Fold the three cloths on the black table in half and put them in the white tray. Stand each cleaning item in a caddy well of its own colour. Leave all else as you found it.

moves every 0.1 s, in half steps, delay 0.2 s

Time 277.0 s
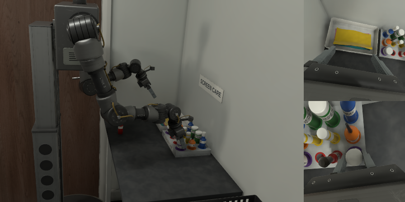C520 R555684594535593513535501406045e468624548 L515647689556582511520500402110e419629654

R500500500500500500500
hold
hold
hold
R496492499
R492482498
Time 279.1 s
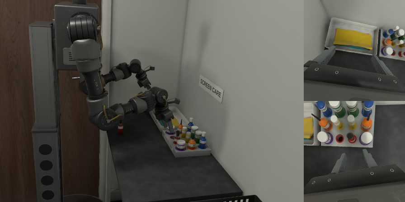C520 R534664601534592519549500413051e455628544 L515647689556582511520500402110e419629654

R422500543502478501500
R420500543502478501500
R420500543502478499500
R423500541502478499500
R423500541502478501500
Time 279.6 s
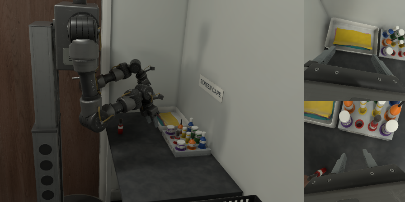C520 R513664613529592526566500425051e447629541 L515647689556582511520500402110e419629654

R423500541500476500500
R423500541500478500500
R422500543502478501500
R420500543502478501500
R423500539502478499500
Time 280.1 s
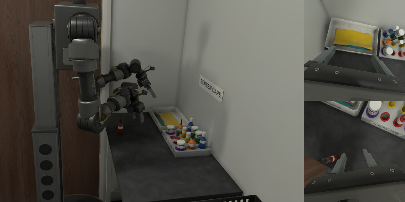C520 R492663624524591533580500440051e446630537 L515647689556582511520500402110e419629654

R431500535501480498500
R438504533500482500500
R448512528502484501500
R461528519502488501500
R478542512
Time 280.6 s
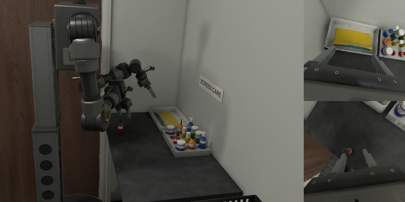C520 R473664634519591537590499456051e450629539 L515647689556582511520500402110e419629654

R490544505500498500500
R498540501
R500530500
R500520500e501500498
Re501500498
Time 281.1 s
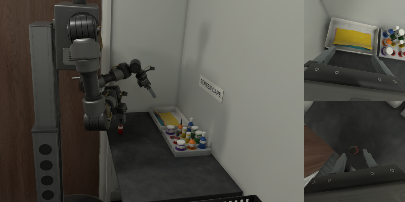C520 R467674638517591539592499461051e452629539 L515647689556582511520500402110e419629654

hold
R500500500
hold
hold
hold
R501508502
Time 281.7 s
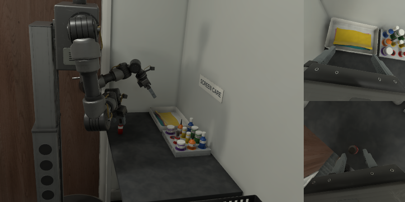C520 R467676638517591539592500461051e452629539 L515647689556582511520500402110e419629654

R502516507
R505522512
R504526514
R504530514
R505528512
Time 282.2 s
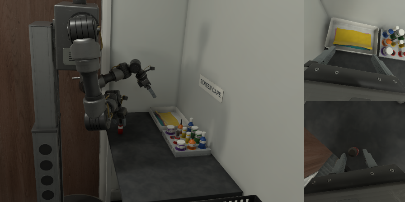C520 R468680639517591539592500461051e452629540 L515647689556582511520500402110e419629654

R503522509
R504516507
hold
R500502500
hold
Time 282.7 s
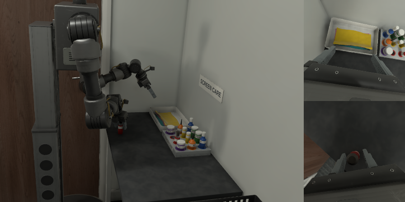C520 R469686642517591539592500461051e452629544 L515647689556582511520500402110e419629654

hold
R500500500
hold
R500500500500500500495
hold
R500500500
R500500500500500500495
hold
R500500500500500500495
